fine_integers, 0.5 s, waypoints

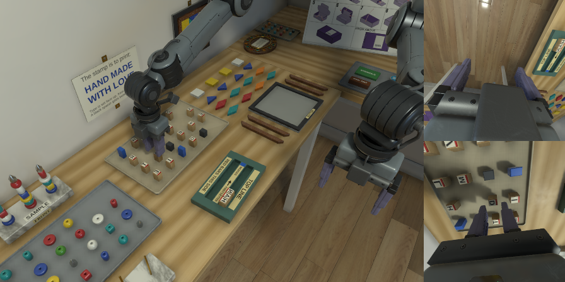R 382 -264 63, 0 0 -100, -7 100 0, 30. L 330 240 216, 0 0 -100, 0 -100 0, 94. Base. Camera 778 247 725, -56 -43 -71, -60 80 -1
38151,-26362,6336,1145,-31349,-32,2981,33013,24013,21579,-31415,0,-8,9400,0,0,0

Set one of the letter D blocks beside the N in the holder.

38178,-26525,3347,456,-31401,72,2981,32964,23996,21564,-31416,0,1,9400,-21,-11,0
